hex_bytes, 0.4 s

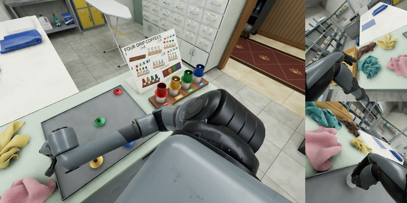R -394 594 186, -4 100 0, -97 -4 24, 0, tips 17 38 123, 24 48 123, 6 60 124, -13 42 57. L -586 296 -209, 1 100 0, 89 -1 -46, 96, tips 17 13 122, 29 -106 123, 6 -107 125, -18 -107 121. Base. Head -52 50. Camera 659, 0 77 64, 100 0 0

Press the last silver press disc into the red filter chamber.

4C76345F77F17F296FFFF800800800800800800800800800800800800800800800800800800000800800800800800800800800800800800800800800800800800
